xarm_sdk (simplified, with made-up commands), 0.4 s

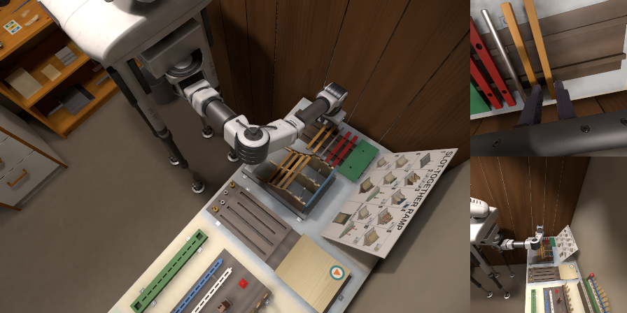R 614 340 51, -2 11 -99, -99 -11 0, 20. Base. Camera 871 -258 1106, -35 20 -91, 67 74 -9
arm.set_servo_cartesian([613.6, 339.6, 51.1, 179.8, 6.4, -83.5])
arm.set_gripper_position(154)
base.move(0.0, 0.0, 0.0)

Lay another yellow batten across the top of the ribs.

arm.set_servo_cartesian([613.4, 338.9, 43.2, 180.1, 6.3, -83.4])
